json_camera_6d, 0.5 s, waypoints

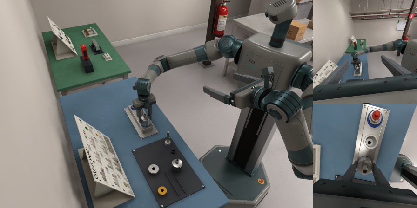R -68 93 1415, 1 76 65, 87 -33 37, 55. L 241 -78 852, -43 -32 85, 88 -38 30, 128. Base. Camera 1076, -1 -76 -65
{"right": {"position": [-0.068, 0.093, 1.415], "rotation": [-0.498, -0.563, 0.660, 0.867, -0.331, 0.373], "gripper": 0.055}, "left": {"position": [0.241, -0.078, 0.852], "rotation": [-0.228, -0.869, -0.440, 0.876, -0.381, 0.297], "gripper": 0.128}, "base": [0.000, 0.000, 0.000]}

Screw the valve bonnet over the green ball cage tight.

{"right": {"position": [-0.068, 0.093, 1.415], "rotation": [-0.008, -0.652, 0.758, 1.000, -0.012, 0.000], "gripper": 0.045}, "left": {"position": [0.242, -0.078, 0.853], "rotation": [-0.227, -0.869, -0.440, 0.876, -0.380, 0.298], "gripper": 0.128}, "base": [0.000, 0.000, 0.000]}
